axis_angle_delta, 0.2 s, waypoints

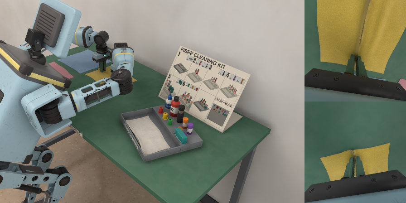R 592 -70 13, 0 0 -100, -100 -1 0, 7. L 590 114 13, 1 0 -100, -100 -2 -1, 8. Base. Camera -329 -1303 920, 57 60 -56, 75 -66 6

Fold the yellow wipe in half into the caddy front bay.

right position: 0.2 0.0 -0.1; rotation: -0.93 0.20 -0.30 0.4; gripper: 0.8
left position: 0.1 0.0 -0.1; rotation: -0.19 0.97 0.13 0.3; gripper: 0.8
base: 0.0 0.0 0.0
